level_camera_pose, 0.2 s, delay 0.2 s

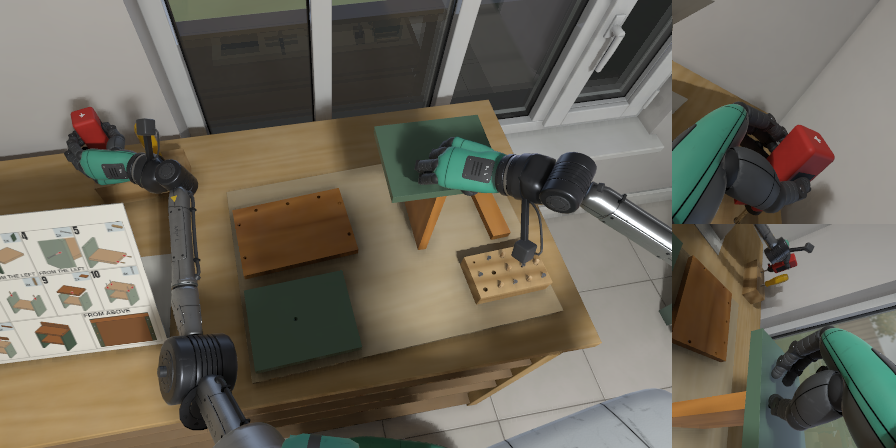R 175 632 456, -15 82 55, -96 -25 12, 15, tips 14 32 124, 24 62 125, 6 62 125, -10 40 66, -21 39 59. L -462 683 592, -49 23 84, 87 12 48, 37, tips 22 -20 125, 22 -72 126, 3 -71 125, -13 -71 122, -28 -67 109. Base. Camera 880, 1 87 50, 100 -1 0
R544658364485582555404475512015t500500500i500500500m500500500r500500500l500500500 L384671398451523584587512548037t500500500i500500500m500500500r500500500l500500500 B500500500

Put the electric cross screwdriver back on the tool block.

R544660365485583554404475513023t507492502m500500501 L384675398451523584587512548023t500499500
